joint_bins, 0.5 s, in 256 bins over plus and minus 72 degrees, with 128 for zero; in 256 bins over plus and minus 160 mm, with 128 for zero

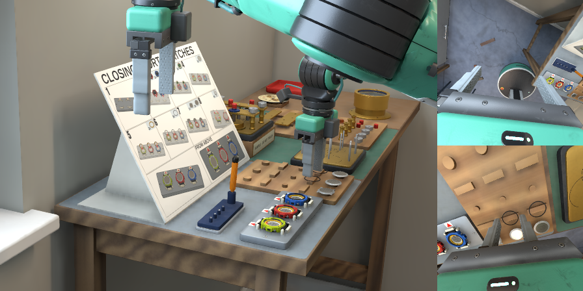R joints 105 70 -119 129 -95 75 -100, 429 -327 42, 0 0 -100, -38 -93 0, 38. L joints 117 37 -100 86 -69 98 -132, 628 216 310, 0 0 -100, 0 -100 0, 110. Torso joints 577. Base. Camera 374 1141 545, 17 -94 -30, -98 -19 4

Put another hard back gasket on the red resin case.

127 128 127 128 126 127 129 88 128 128 128 128 128 128 128 255 128 128 128 128
